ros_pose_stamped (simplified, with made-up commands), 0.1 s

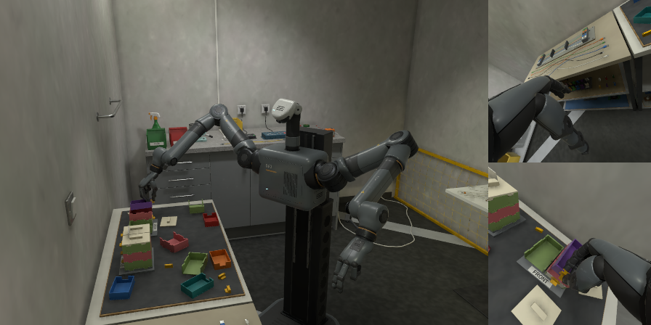R 417 -573 971, -8 18 -98, 86 -48 -16, 3, tips 17 38 123, 25 58 124, 6 57 124, -14 43 57. L 421 467 976, 0 0 -100, -100 9 0, 96, tips 17 13 122, 29 -106 123, 6 -107 125, -13 -40 67. Base. Camera 1412 898 1681, -72 -63 -29, -65 76 -1
right_pose: {position: {x: 0.4166, y: -0.5726, z: 0.9711}, orientation: {x: -0.860, y: -0.500, z: -0.012, w: 0.100}}
right_gripper: {position: 0.0026}
right_thumb: {thumb_x: 0.0166, thumb_y: 0.0383, thumb_z: 0.1231}
right_index: {index_x: 0.0245, index_y: 0.0582, index_z: 0.1243}
right_middle: {middle_x: 0.0056, middle_y: 0.0565, middle_z: 0.1245}
right_ring: {ring_x: -0.0136, ring_y: 0.0430, ring_z: 0.0568}
left_pose: {position: {x: 0.4212, y: 0.4670, z: 0.9755}, orientation: {x: -0.676, y: 0.737, z: 0.002, w: 0.001}}
left_gripper: {position: 0.0960}
left_thumb: {thumb_x: 0.0169, thumb_y: 0.0130, thumb_z: 0.1218}
left_index: {index_x: 0.0291, index_y: -0.1060, index_z: 0.1235}
left_middle: {middle_x: 0.0056, middle_y: -0.1069, middle_z: 0.1246}
left_ring: {ring_x: -0.0131, ring_y: -0.0399, ring_z: 0.0667}
base: {forward: 0.0000, left: 0.0000, turn_left: 0.000}

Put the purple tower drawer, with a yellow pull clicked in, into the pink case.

right_pose: {position: {x: 0.4177, y: -0.5722, z: 0.9658}, orientation: {x: -0.867, y: -0.493, z: -0.042, w: 0.063}}
right_gripper: {position: 0.0000}
right_thumb: {thumb_x: 0.0213, thumb_y: 0.0677, thumb_z: 0.1089}
right_index: {index_x: 0.0236, index_y: 0.0429, index_z: 0.1182}
right_middle: {middle_x: 0.0056, middle_y: 0.0412, middle_z: 0.1166}
right_ring: {ring_x: -0.0135, ring_y: 0.0431, ring_z: 0.0568}
left_pose: {position: {x: 0.4211, y: 0.4673, z: 0.9754}, orientation: {x: -0.676, y: 0.737, z: 0.002, w: 0.001}}
left_thumb: {thumb_x: 0.0169, thumb_y: 0.0127, thumb_z: 0.1220}
left_ring: {ring_x: -0.0130, ring_y: -0.0399, ring_z: 0.0666}
